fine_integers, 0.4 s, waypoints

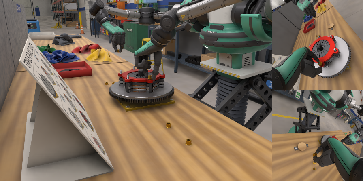R 450 -289 161, 0 1 -100, -64 76 1, 1, tips 16 36 124, 16 58 126, 7 45 63, -10 43 56, -22 42 50. L 451 85 121, -1 -1 -100, -33 94 0, 9, tips 15 -30 124, 15 -64 126, 7 -43 72, -10 -40 66, -22 -39 59. Base. Camera 796 821 342, -35 -88 -32, -93 37 -1
44981,-28943,16053,10776,-29505,-105,104,1554,3551,12388,1572,5820,12556,652,4489,6276,-1008,4307,5562,-2205,4202,5043,45070,8534,12117,5205,-30860,93,872,1468,-2995,12436,1498,-6441,12562,654,-4293,7239,-980,-4014,6588,-2159,-3946,5948,0,0,0

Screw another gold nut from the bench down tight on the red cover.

45010,-28969,16059,10782,-29508,-104,38,1637,4744,11993,1772,4440,12061,646,4433,6292,-1021,4332,5553,-2133,4120,5108,44909,8523,12175,12623,-28606,48,830,1470,-2926,12433,1528,-6410,12502,654,-4393,7439,-992,-4018,6542,-2141,-3954,5945,8,0,0
